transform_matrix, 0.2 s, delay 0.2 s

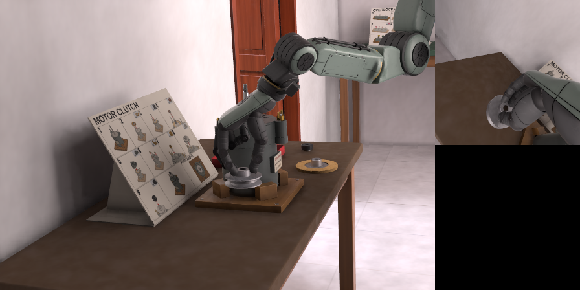R 310 573 169, 0 0 -100, 83 56 0, 22, tips 20 34 149, 30 74 150, 9 75 150, -14 52 67. Camera -480 1599 539, 62 -75 -24, -78 -63 -7
matrix: -0.564 0.826 0.000 0.310 0.826 0.564 -0.005 0.573 -0.004 -0.003 -1.000 0.169; gripper: 0.022; thumb: 0.020 0.034 0.149; index: 0.030 0.074 0.150; middle: 0.009 0.075 0.150; ring: -0.014 0.052 0.067

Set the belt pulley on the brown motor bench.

matrix: -0.565 0.825 -0.001 0.272 0.825 0.565 0.005 0.631 0.005 0.002 -1.000 0.109; gripper: 0.007; thumb: 0.023 0.065 0.138; index: 0.028 0.059 0.144; middle: 0.008 0.060 0.143; ring: -0.013 0.051 0.068
